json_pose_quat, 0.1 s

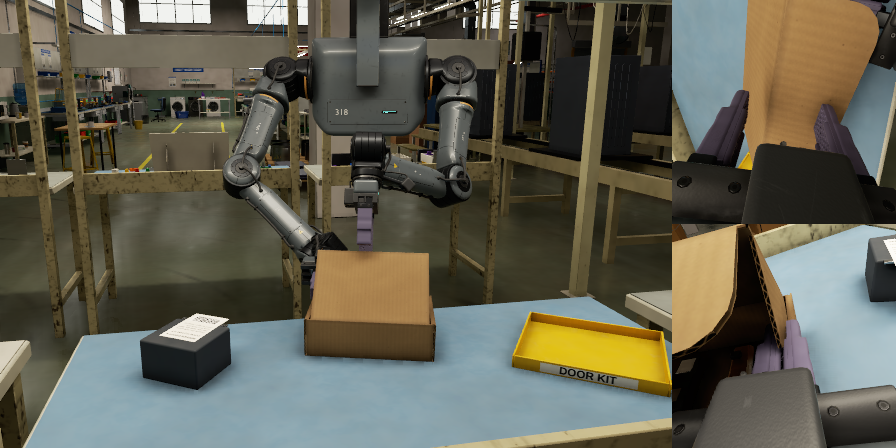R 611 -79 94, 99 -2 -15, -2 -100 -3, 6. L 588 17 196, 45 -1 -89, -89 1 -45, 62. Base. Camera 1764 65 513, -97 -9 -23, -9 100 0
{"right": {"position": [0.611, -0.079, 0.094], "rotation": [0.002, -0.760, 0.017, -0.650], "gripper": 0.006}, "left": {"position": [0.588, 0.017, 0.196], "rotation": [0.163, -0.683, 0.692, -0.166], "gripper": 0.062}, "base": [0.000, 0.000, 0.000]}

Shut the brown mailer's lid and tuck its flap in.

{"right": {"position": [0.611, -0.079, 0.095], "gripper": 0.005}, "left": {"position": [0.599, 0.017, 0.172], "rotation": [0.129, -0.692, 0.698, -0.133]}}
